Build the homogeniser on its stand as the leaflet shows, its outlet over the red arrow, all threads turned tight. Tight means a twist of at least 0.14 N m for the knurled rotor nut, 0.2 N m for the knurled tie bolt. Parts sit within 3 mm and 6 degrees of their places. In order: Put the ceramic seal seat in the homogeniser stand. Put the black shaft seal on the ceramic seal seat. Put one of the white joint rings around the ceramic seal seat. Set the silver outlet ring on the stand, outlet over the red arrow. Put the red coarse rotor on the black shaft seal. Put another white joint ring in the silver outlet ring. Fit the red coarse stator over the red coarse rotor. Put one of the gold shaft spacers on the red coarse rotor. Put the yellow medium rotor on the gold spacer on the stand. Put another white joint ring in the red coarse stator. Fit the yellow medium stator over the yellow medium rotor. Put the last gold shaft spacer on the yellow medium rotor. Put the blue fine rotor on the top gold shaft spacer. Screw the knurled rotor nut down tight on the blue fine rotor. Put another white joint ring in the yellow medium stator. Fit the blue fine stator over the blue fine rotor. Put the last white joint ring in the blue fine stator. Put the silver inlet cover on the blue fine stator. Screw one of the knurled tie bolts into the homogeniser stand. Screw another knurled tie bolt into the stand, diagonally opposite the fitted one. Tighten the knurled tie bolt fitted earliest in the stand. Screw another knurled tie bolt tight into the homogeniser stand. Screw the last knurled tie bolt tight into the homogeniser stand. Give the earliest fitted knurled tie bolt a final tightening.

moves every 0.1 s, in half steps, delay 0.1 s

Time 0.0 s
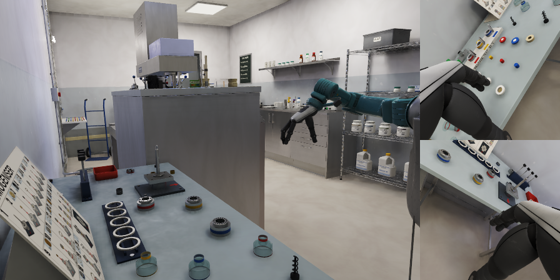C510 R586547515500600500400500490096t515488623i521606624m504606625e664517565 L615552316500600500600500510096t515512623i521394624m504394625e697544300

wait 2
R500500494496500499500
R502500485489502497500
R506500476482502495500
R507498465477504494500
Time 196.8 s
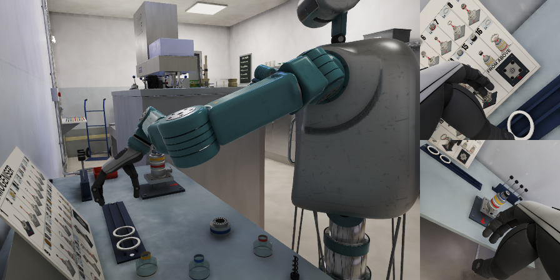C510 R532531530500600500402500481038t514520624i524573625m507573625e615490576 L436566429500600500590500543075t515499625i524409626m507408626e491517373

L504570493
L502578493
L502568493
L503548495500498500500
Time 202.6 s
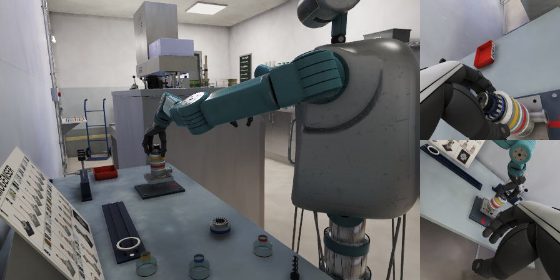C510 R532531530500600500402500481038t514520624i524573625m507573625e615490576 L445556519501600501583500444051t514487624i524421625m507421625e492512437

Lt500501500i500499500m500499500
Lt500501500i500498500m500498500
Lt500502500i500497500m500498500
Lt500503500i500497500m500497500
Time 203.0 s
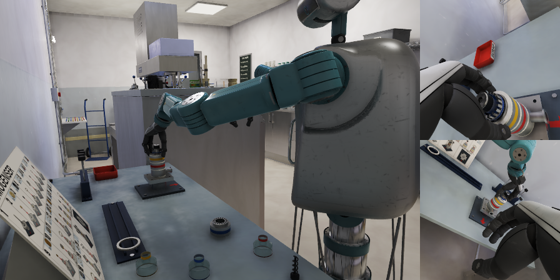C510 R532531530500600500402500481038t514520624i524573625m507573625e615490576 L445557519501600501583500444054t514489624i524419625m507419625e492512437

Lt500508500i500492500m500492500
Lt501507500i500492500m500492500
Lm500494500
hold
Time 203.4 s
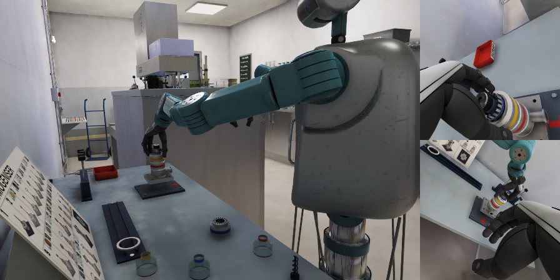C510 R532531530500600500402500481038t514520624i524573625m507573625e615490576 L445557519501600501583500444068t514495624i524412626m507412625e492512437

hold
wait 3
L500484500
L500456500
L499434498t500503500i500498500m500497500
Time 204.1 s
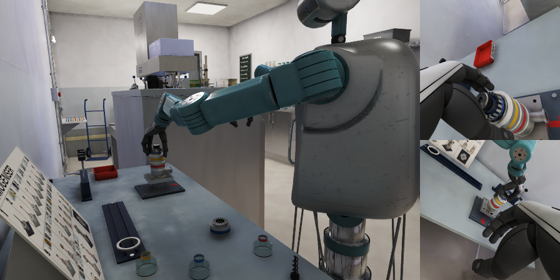C510 R532531530500600500402500481038t514520624i524573625m507573625e615490576 L445556520501600501583500444072t515497624i524410626m507410625e492512437

L503428495500502500500e488462493
L513434482500512500500t500502500i500498500
L530452458500526500500
L546474429499542498500
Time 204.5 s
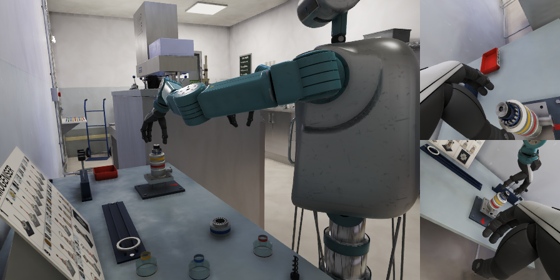C510 R532531530499600500402499481038t514520624i524573625m507573625e616490576 L447540517501600501580500439077t515499624i524408626m507407625e487506430

L560488406498554499500
L571498392498562501500
L576506389499566498500
L576514387499568498500e500512369
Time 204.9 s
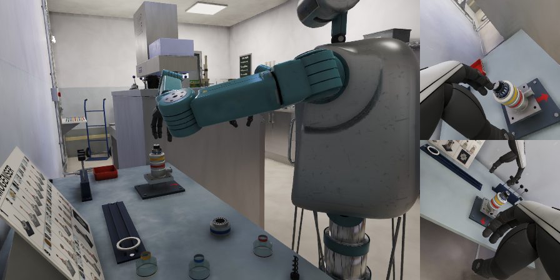C510 R532531530499600500402499481038t514520624i524573625m507573625e616490576 L460538497500600501551501414077t515499624i524407626m507407625e483512404

L575520389499566498500
L575526389498566499500
L573530392498566499500
L571536392499564498500
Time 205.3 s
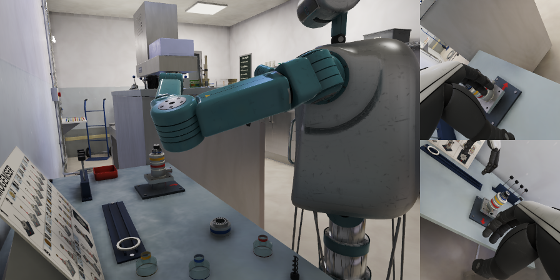C510 R532531530499600500402499481038t514520624i524573625m507573625e615490576 L473541477500600500512500401077t515499624i524407626m507407625e485513385

L572542394499564498500
L570548397499562498500
L569556399499560498500
L566566402499558498500
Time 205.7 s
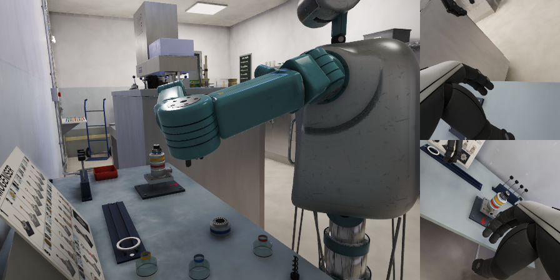C510 R532531530499600500402499481038t514520624i524573625m507573625e615490576 L488549455499600500467500406077t515499624i524407626m507407625e492511365

L561578408498556499500
L552590421498548499500
L542600436499538498500
L529594456499526498500
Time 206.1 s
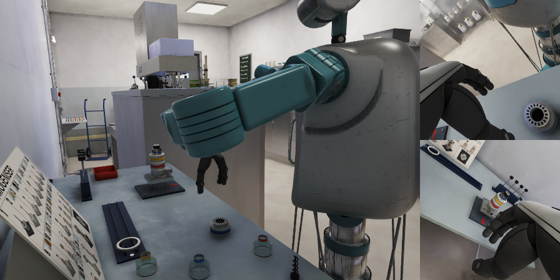C510 R532531530499600500402499481038t514520624i524573625m507573625e615490576 L501565437499600500434500425077t515499624i524407626m507407625e500508353

L516574477500514500500
L506548492
L501522498
hold
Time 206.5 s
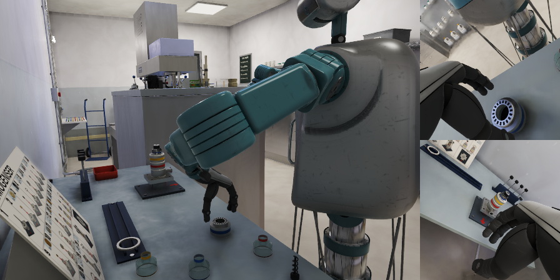C510 R532531530500600500402500481038t514520624i524573625m507573625e615490576 L505581431500600501425500434077t515499624i524407626m507407625e502512352

hold
hold
L501516502t500499500
L499532504t500494500i500502500m500502500
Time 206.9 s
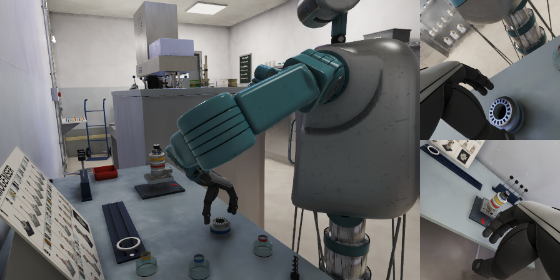C510 R532531530499600500402499481038t514520624i524573625m507573625e615490576 L505583430500600500425500434077t515499624i524407626m507407625e502513352

L499536504498500499500t500497500
L499532504t500493500i500507500m500508500e495514512
L501520502t500490500i500511500m500512500
Lt500488500i500511500m500512500
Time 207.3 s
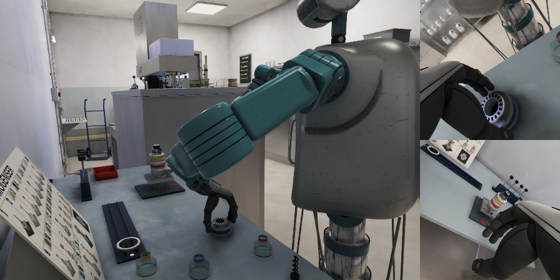C510 R532531530500600500402500481038t514520624i524573625m507573625e615490576 L505589431500600499425500434062t515492624i524414626m507415625e501516354

Lt500489500i500511500m500512500
Lt500499500i500500499m500501500
Lt501492499i499502499m500503498
Lt501483498i499505500m499506498
Lt501481497i499507500m499508498
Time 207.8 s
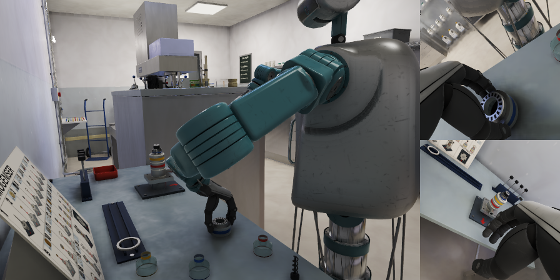C510 R532531530500600500402500481038t514520624i524573625m507573625e615490576 L504589431500600499425500434052t515487624i524419625m507420625e502516354

L501496502t501480497i499511499m500511498
L499476504m500512498
L493454512500496500500
L478436533500482500500t501480497m500511498
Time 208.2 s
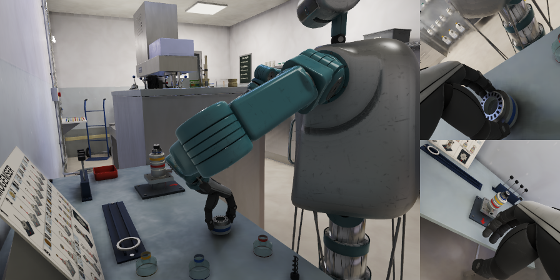C510 R531531530500600500402500481038t514520624i524573625m507573625e615490576 L504585432500600499426500433050t515486624i524420625m506421625e501515354

L464426556500470500500
L451424574502462499500
L443428583502458501500
L440432590500454500500
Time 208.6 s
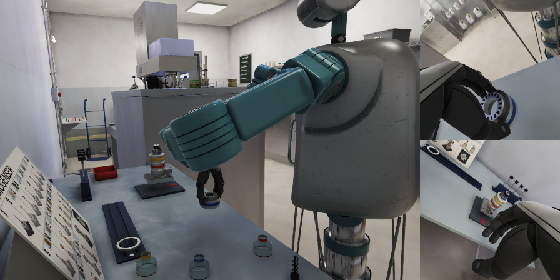C510 R532531530500600500402500481038t514520624i524573625m507573625e615490576 L495570446500600500445500417050t515486624i524420625m506421625e497515360

L439434592500452500500
L439438592501450502500
L437440593501450502500
L438442595502450501500e467496580
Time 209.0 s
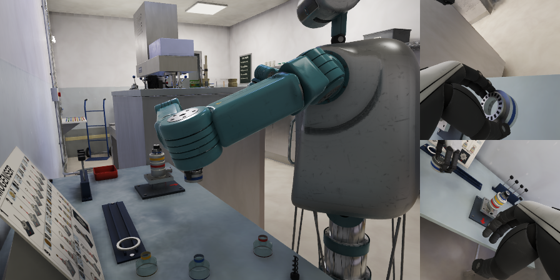C510 R532531530500600500402500481038t514520624i524573625m507573625e615490576 L482557465500600499477499403050t515486624i524420625m506421625e490518374

L436444595502450501500e468490586
L436448597501450502500e472486593
L436450597501450502500
L434452598501448502500
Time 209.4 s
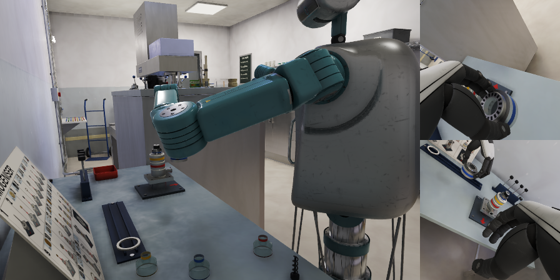C510 R531531530500600500402500481038t514520624i524573625m507573625e615490576 L470547483501600499508499400050t515486624i524420625m506421625e485516388

L432456598501448502500
L433460600501448502500
L433466600501448502500
L438478595501450502500
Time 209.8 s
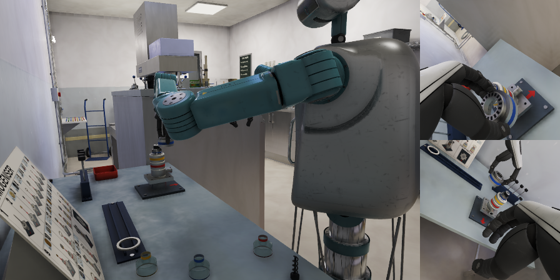C510 R531531530500600500402500481038t514520624i524573625m507573625e615490576 L455538506501600499548499412050t515486624i524420625m506421625e484509418

L444490582501456504500
L460510557501470504500
L476522532501482504500
L489518513
